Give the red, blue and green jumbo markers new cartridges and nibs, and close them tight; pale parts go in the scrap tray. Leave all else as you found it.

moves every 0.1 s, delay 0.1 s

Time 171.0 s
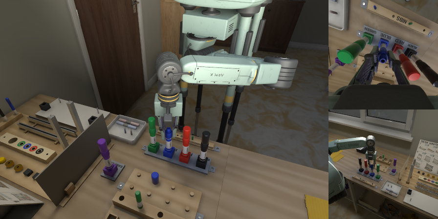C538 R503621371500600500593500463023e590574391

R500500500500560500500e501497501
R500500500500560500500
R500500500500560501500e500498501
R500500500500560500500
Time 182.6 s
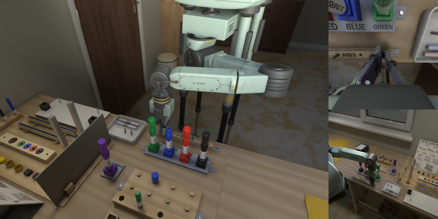C538 R497643399500600500408500538006e587580387

hold
hold
R500490499
R501478497
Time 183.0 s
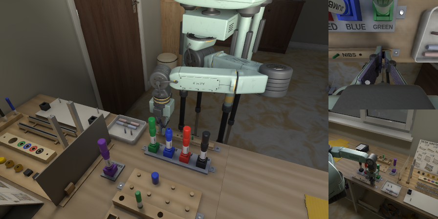C538 R497640399500600500408500538005e587579387

R502465491
R503456483
R504453475
R505455470
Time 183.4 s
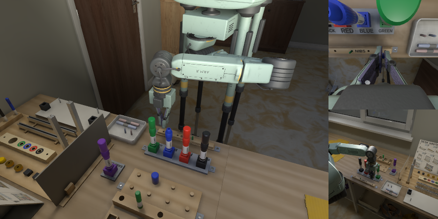C538 R498624392500600500408500538005e588572390

R506458466
R507461463
R507470462
R506479462
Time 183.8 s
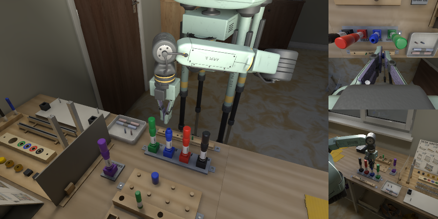C538 R501607375500600501408500538005e588568391

R504493473e498493501
R503504486e501493503
Re502496503
R500502499
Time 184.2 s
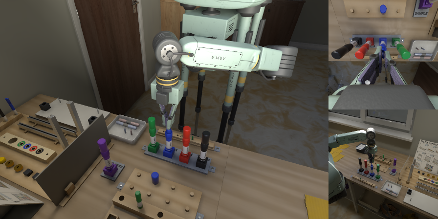C538 R502607370500600500408500538005e588566392

hold
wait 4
R500504499
R500509499
R500511500
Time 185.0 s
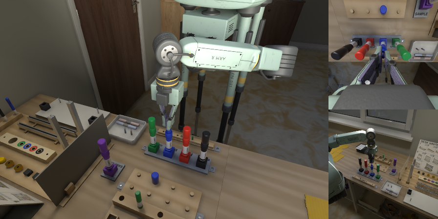C538 R502609370500600500408500538005e588567392

R500510500
R500512500
R500512500
R500511500
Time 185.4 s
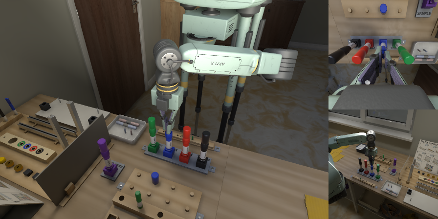C538 R502612370500600500408500538005e588568391

hold
hold
R500505500
R500500500
R500499500
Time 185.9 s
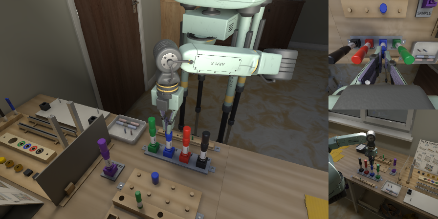C538 R502612370500600500408500538005e588568391

hold
hold
R500498499
hold
R500497500
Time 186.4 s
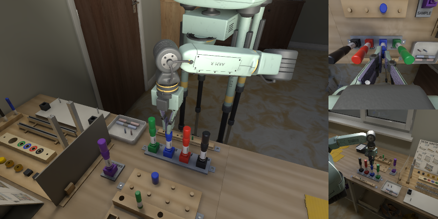C538 R502612370500600500408500538005e588568391

hold
hold
R500499500500500500512
R500501500
hold
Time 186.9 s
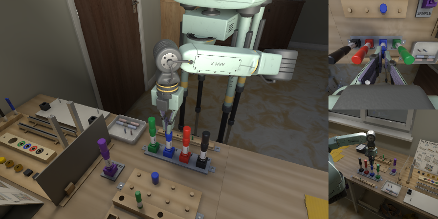C538 R502612370500600500408500538009e588568391

R500502500
hold
hold
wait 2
R500492500
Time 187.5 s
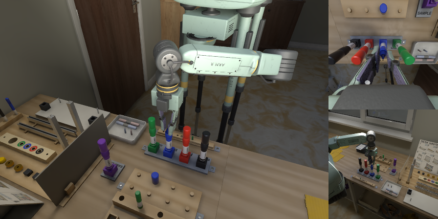C538 R502612370500600500408500538018e588568391

R500484499
R497486493
R494495485500500500519
R489508474
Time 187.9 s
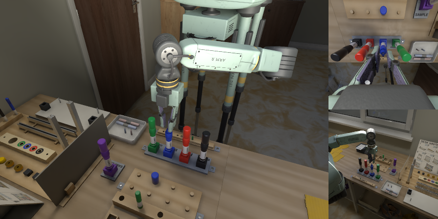C538 R501607368500600500408500538018e586566390

R485519465
R484530462
R486536465
R487540468
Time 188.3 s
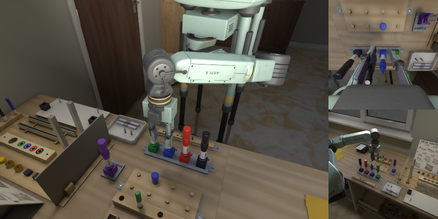C538 R495617353500600501408500538037e578573384

R489541473
R492537480
R495529489
R498515496
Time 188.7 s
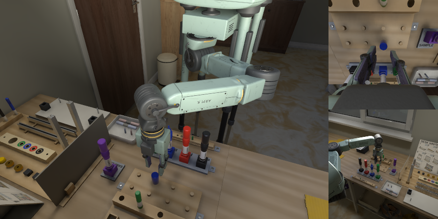C538 R491634343500600501408500538037e573580380

hold
hold
hold
R500510500
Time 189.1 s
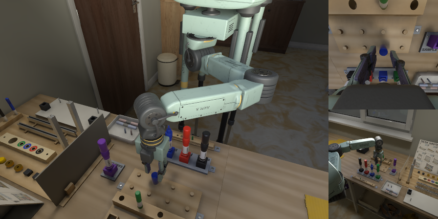C538 R491635342500600500408500538037e573581380

R500520500
R500525500
R499521500500500500463
R500514501
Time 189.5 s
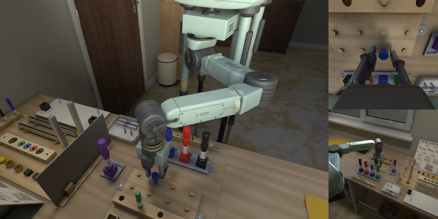C538 R491643342500600500408500538037e573585380

R500505500
hold
R500500500
hold
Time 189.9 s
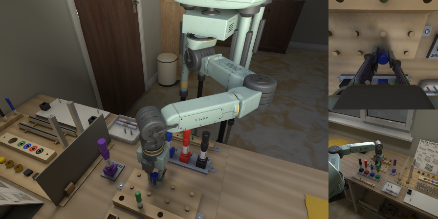C538 R491645343500600500408500538023e573586380

hold
hold
hold
R500491500
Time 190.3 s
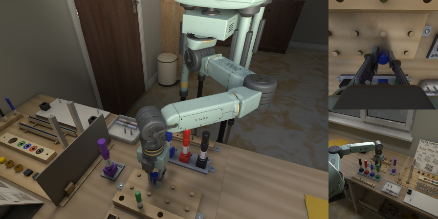C538 R491645343500600500408500538023e573586380

R500481501
R503469506
R505461513
R507457518
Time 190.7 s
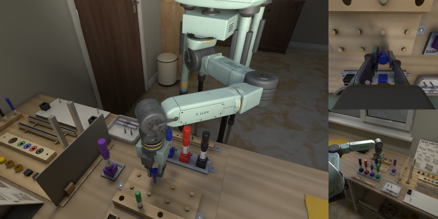C538 R492635344500600500407500538023e575580381

R509458522
R511460526
R512462528
R512464530
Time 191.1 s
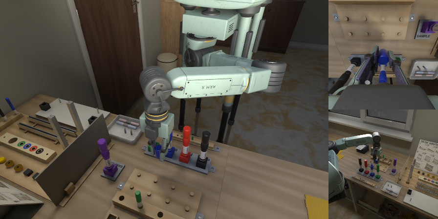C538 R496618354500600499408500538023e581571386

R513466532
R513474532
R512484529
R508496519
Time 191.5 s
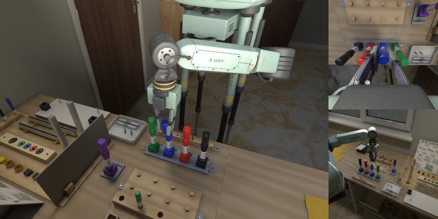C538 R502604369500600499408500538023e587565392

R504504509
R501506503
hold
hold
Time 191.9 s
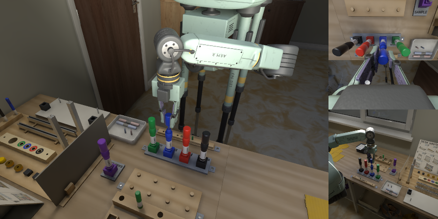C538 R503606372500600500408500538023e588566392

hold
hold
R500509499e501499501
R500518499e502504500
R500520499
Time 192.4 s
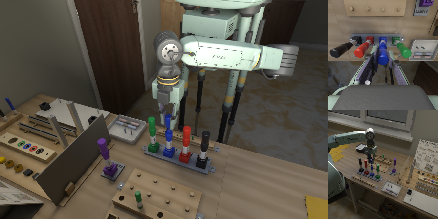C538 R503609371500600500408500538023e589566392

R500518499
R500516500
R500514501
R500511500
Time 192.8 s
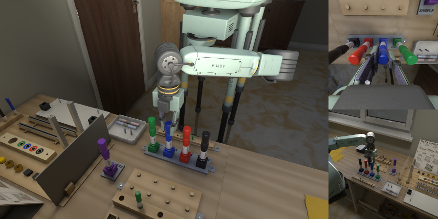C538 R503614371500600500407500538023e590569392

hold
hold
R500504499
R500499499
R500498500
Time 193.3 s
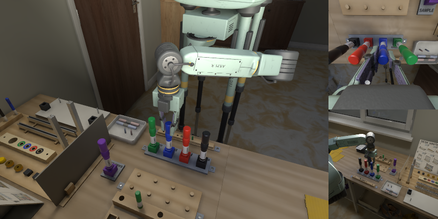C538 R503614371500600500408500538023e589569392

R500498500
hold
hold
R500499500500500500514
R500501500
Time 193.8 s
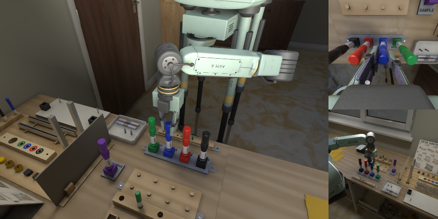C538 R503614371500600500408500538024e589569392

hold
hold
hold
hold
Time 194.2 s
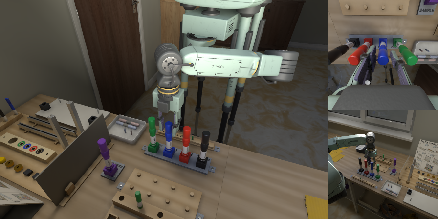C538 R503615371500600500408500538037e589569392

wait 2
R500490500
R500480500
R498470501
R494468502
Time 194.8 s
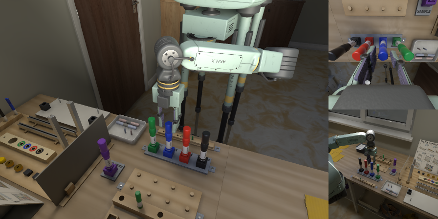C538 R503607371500600500408500538037e588566392

R484473507
R473485512
R468499513
R471512511
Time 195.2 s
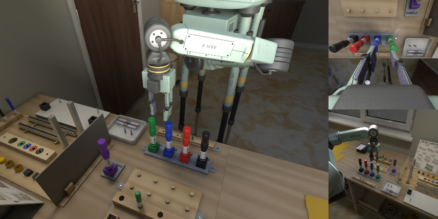C538 R493600376500600500408500538037e579560389

R482523507
R493530503e498509495
R499530501
R501523500
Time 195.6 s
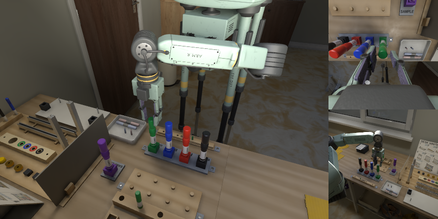C538 R488611377500600500407500538037e577563386

R501513500
R500504500
hold
R500500500500500500463
hold
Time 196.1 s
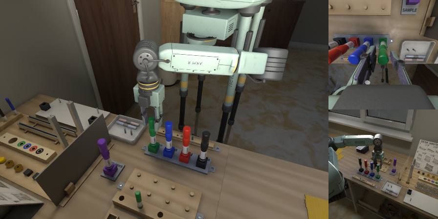C538 R488614377500600500407500538037e577565386

hold
hold
hold
hold
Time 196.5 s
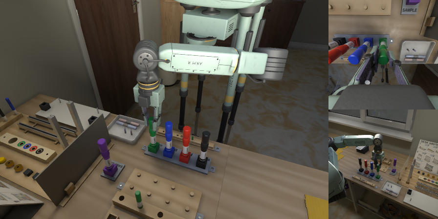C538 R488614377500600500407500538023e577565386

hold
hold
hold
R500497500
R500494500
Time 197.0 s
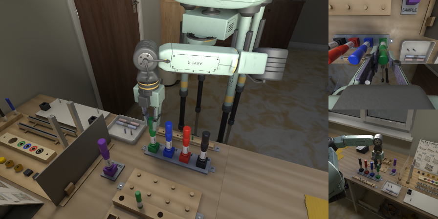C538 R488614377500600500408500538023e577565386

R500493500
hold
hold
hold
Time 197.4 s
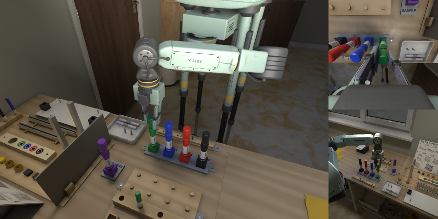C538 R488612377500600500407500538023e577564386

R500490500
R500481500
R499480497
R496487492
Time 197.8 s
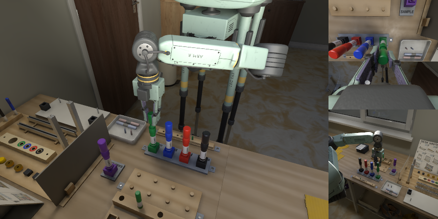C538 R488606377500600500408500538023e576562387

R492501480
R488516471
R486527466
R486533464499500500500
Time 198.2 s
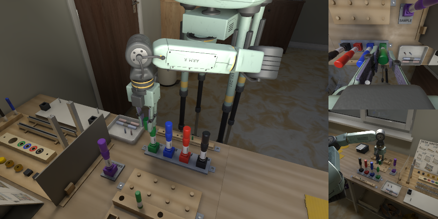C538 R483611366500600501407500538023e570565383

R486537466
R487540468
R488542472
R491544477
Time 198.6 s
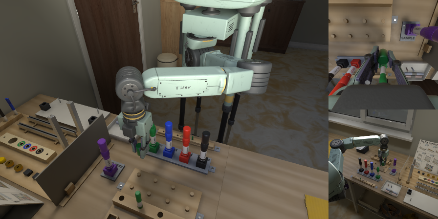C538 R477630351500600501408500538023e564574378

R494543486
R497539494
R499526498
R500514500499500500514
